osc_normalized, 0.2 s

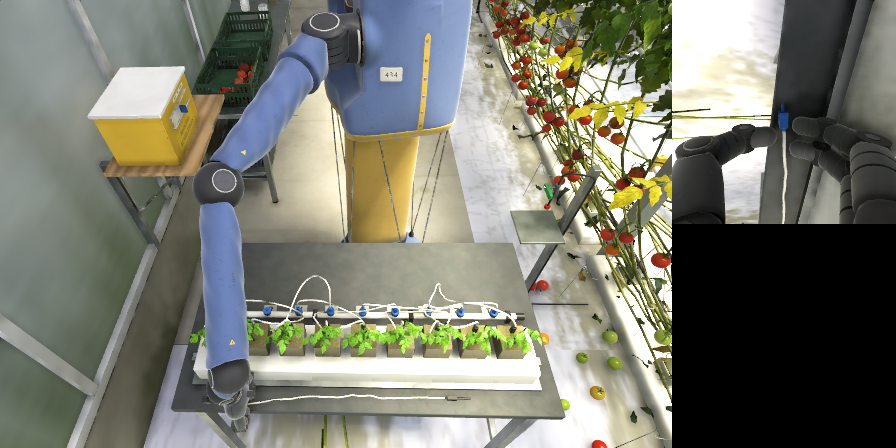R 857 -599 796, -15 1 -99, -99 7 15, 16, tips 0 -20 159, 15 19 160, -15 18 160. Base. Camera 1276 -342 2056, -64 5 -77, 13 99 -4

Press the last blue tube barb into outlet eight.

[-0.001, -0.002, -0.056, 0.000, 0.000, 0.000, 0.78, 0.000, 0.000, 0.000, 0.000, 0.000, 0.000, 0.000, 0.000, 0.000, 0.000, 0.000, 0.000]
